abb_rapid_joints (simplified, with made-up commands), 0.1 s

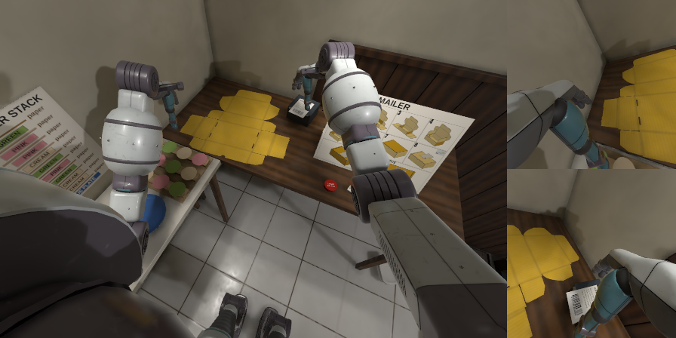R joints 61 -1 -30 61 27 -70 -5, 882 76 957, -1 0 -100, 84 54 -1, 119, tips 21 -13 152, 30 129 154, 6 130 154. L joints 20 23 20 115 9 -94 19, 587 521 977, 1 0 -100, -84 -54 -1, 119, tips 21 13 152, 30 -129 154, 6 -130 154. Torso joints 554. Base. Camera 114 23 1521, 51 18 -84, 34 -94 0
T_ROB_R: MoveAbsJ [60.9,-0.7,-29.6,60.8,26.9,-70.1,-5.4], v10, fine, tool0;
T_ROB_R: g_MoveTo 119.0;
T_ROB_R: Set_thumb [21.3,-13.1,152.1];
T_ROB_R: Set_index [29.9,129.1,153.8];
T_ROB_R: Set_middle [5.7,129.9,154.5];
T_ROB_L: MoveAbsJ [19.6,22.8,19.6,114.9,9.3,-94.4,18.5], v10, fine, tool0;
T_ROB_L: g_MoveTo 119.0;
T_ROB_L: Set_thumb [21.4,13.1,152.1];
T_ROB_L: Set_index [29.9,-129.1,153.8];
T_ROB_L: Set_middle [5.8,-129.8,154.5];
Set_torso [554.1];
Set_base [0.0,0.0,0.0];

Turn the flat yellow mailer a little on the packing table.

T_ROB_R: MoveAbsJ [59.2,-1.4,-32.6,65.8,20.1,-75.3,9.1], v200, fine, tool0;
T_ROB_R: g_MoveTo 107.9;
T_ROB_R: Set_thumb [21.3,-5.1,153.1];
T_ROB_R: Set_index [29.9,120.1,154.8];
T_ROB_R: Set_middle [5.7,120.9,154.5];
T_ROB_L: MoveAbsJ [18.1,23.9,20.3,114.3,15.1,-88.6,12.8], v60, fine, tool0;
T_ROB_L: g_MoveTo 108.1;
T_ROB_L: Set_thumb [21.4,5.1,153.1];
T_ROB_L: Set_index [29.9,-121.1,154.8];
T_ROB_L: Set_middle [5.8,-120.8,154.5];
Set_base [-0.1,0.1,0.0];
